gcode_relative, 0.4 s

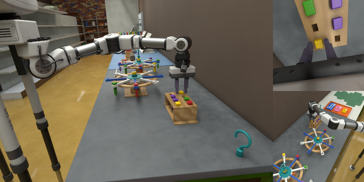R 859 -68 85, 0 0 -100, -99 15 0, 31. Base. Camera 497 -791 402, 18 92 -36, 98 -21 -6

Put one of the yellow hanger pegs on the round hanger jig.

G91 G1 X0.1 Y0.0 Z-0.3 A0.0 B0.0 C0.0 S0.0
